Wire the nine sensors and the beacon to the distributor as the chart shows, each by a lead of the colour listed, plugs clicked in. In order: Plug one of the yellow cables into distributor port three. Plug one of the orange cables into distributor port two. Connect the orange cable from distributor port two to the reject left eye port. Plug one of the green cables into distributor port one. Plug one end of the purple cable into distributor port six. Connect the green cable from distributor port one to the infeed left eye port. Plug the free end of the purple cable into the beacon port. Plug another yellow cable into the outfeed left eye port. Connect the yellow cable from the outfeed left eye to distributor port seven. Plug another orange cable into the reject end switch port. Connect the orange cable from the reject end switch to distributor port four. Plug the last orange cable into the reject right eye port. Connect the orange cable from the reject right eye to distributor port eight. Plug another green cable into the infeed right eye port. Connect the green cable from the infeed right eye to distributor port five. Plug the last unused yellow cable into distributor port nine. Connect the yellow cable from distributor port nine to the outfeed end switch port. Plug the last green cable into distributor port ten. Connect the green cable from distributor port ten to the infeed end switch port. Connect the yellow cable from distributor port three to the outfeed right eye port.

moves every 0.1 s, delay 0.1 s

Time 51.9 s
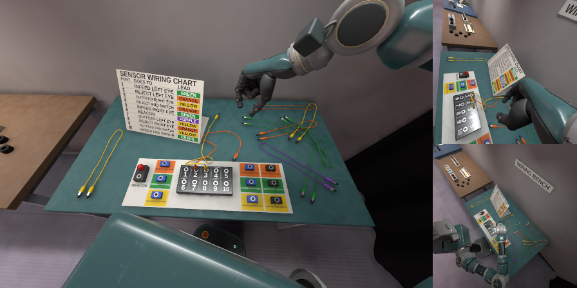C557 R519566320480596482433500574011t515528624i515566625m507543574r490540566l478539560e609528261 E519556

R498478499e500479499
R498481499e500482499
R498483499e501485500
R499481499e501483500
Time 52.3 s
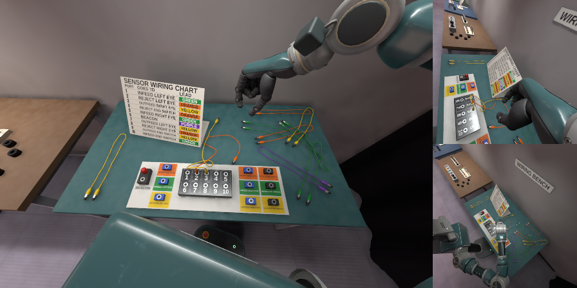C557 R519565320480596482433500574011t515528624i515566625m507543574r490540566l478539560e609528261 E519556

R499479499e501480499
R498479499e500480500
R498482499e501482500
R498486499e501483500
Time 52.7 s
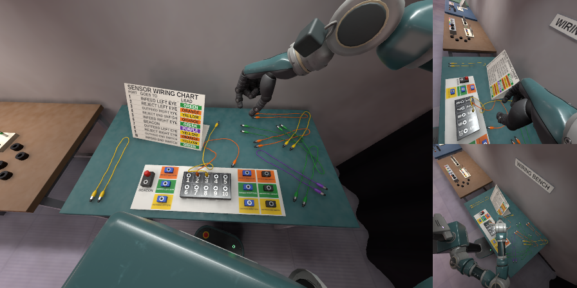C557 R519566320480596482433500574011t515528624i515566625m507543574r490540566l478539560e609528261 E519556

R498491499e501489500
R498496499e501496499
hold
hold
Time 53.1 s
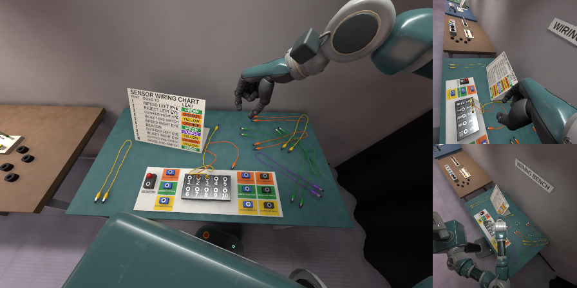C557 R519568320480596482433500574011t515528624i515566625m507543574r490540566l478539560e609529261 E519556

hold
hold
B500500501
B501500508
B502500519
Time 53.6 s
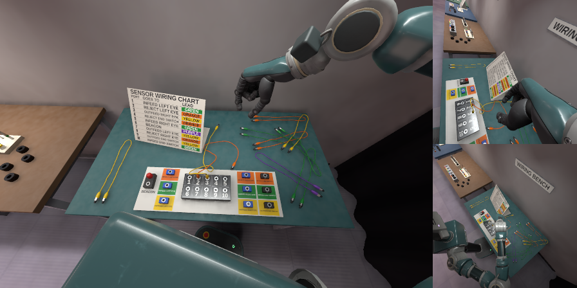C557 R519567320480596482433500574011t515528624i515566625m507543574r490540566l478539560e609529261 E519556

B502500532
B503499543
B504499553
B505500561
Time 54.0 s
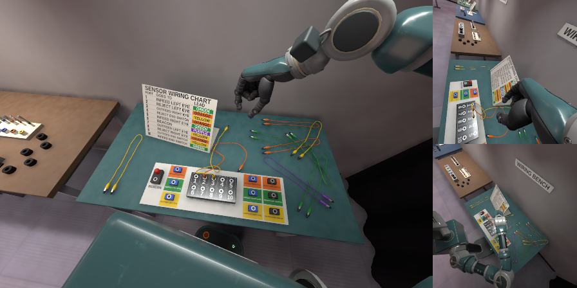C557 R519567320480596482433500574011t515528624i515566625m507543574r490540566l478539560e610529259 E519556

B505500567
B506499572
B506499576
B506500577
